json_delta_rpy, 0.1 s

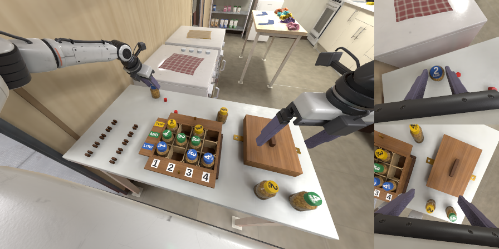R 397 -199 188, 11 2 -99, 21 -98 0, 128. L 694 361 80, 49 -9 -87, -18 -98 0, 51. Base. Head 15 51. Camera 144 20 500, 61 16 -78, 26 -97 0

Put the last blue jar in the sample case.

{"left": {"grip": 0.24}}
